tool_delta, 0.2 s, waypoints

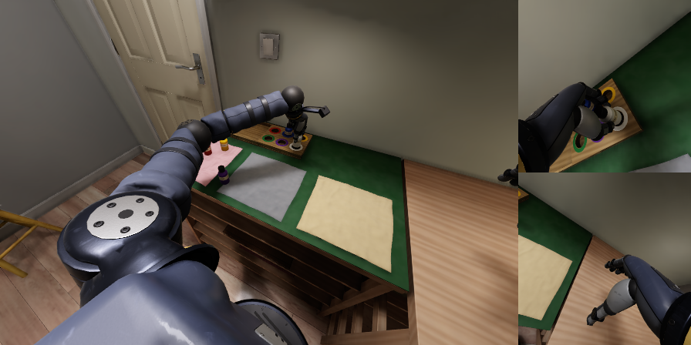R 426 232 167, 0 100 0, 60 0 80, 96, tips 15 -12 123, 21 106 124, 4 106 125, -13 107 122, -28 104 102. L 161 414 612, 0 100 0, -48 0 -88, 25, tips 15 -26 124, 24 -66 125, 6 -65 125, -10 -43 56, -22 -42 51. Base. Camera 489, 0 72 70, 100 0 0

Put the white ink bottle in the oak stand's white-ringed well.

R500500500500500501500 L500500513500500500486t503473491i498515495m500512495r500500500l501501501
